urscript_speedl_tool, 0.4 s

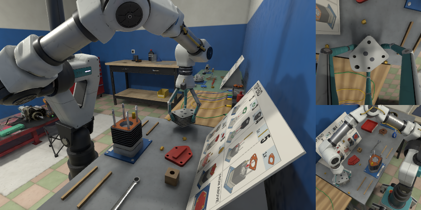R 116 329 686, 0 100 0, -72 0 70, 91, tips 0 -48 198, 43 26 199, -49 29 199. Camera 392, -1 36 93, 100 2 0

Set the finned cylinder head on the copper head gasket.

speedl(in_tool([0.118, 0.029, -0.157, 0.00, 0.00, -0.32]), a=5)
rq_move(143)
set_thumb([0.000, 0.000, 0.000])
set_index([0.000, 0.000, 0.000])
set_middle([0.000, 0.000, 0.000])
